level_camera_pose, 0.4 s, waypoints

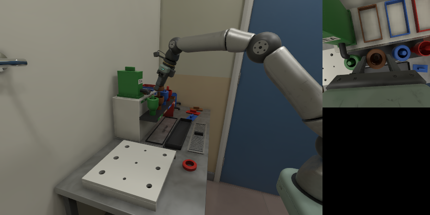R -5 156 835, -34 93 15, 40 0 92, 58. Base. Camera 437, 1 31 95, 100 -3 0
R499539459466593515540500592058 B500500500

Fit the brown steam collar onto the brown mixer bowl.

R499541459466593515540500592048
